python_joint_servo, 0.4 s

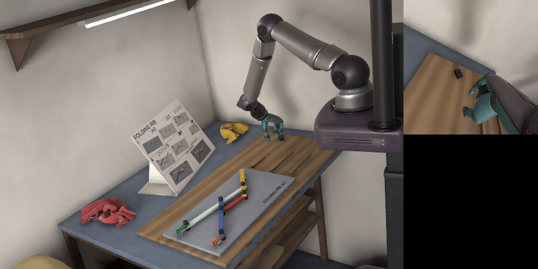R joints 25 67 3 83 124 -50 -40, 476 -298 834, 0 0 -100, -49 -87 0, 18, tips 15 24 124, 15 70 126, 6 44 74, -9 40 66, -21 39 60. Torso joints 797. Base. Camera -252 1378 1661, 50 -77 -38, -86 -47 -18
arm.servo_j([0.430, 1.174, 0.046, 1.454, 2.171, -0.866, -0.692])
arm.gripper.move(0.018)
arm.move_thumb(0.015, 0.024, 0.124)
arm.move_index(0.015, 0.070, 0.126)
arm.move_middle(0.006, 0.044, 0.074)
arm.move_ring(-0.009, 0.040, 0.066)
arm.move_little(-0.021, 0.039, 0.060)
torso.move(0.797)
base.move(0.000, 0.000, 0.000)

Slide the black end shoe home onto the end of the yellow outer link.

arm.servo_j([0.559, 1.297, 0.088, 1.138, 2.361, -1.111, -0.728])
arm.gripper.move(0.019)
arm.move_thumb(0.015, 0.023, 0.125)
arm.move_middle(0.006, 0.044, 0.073)
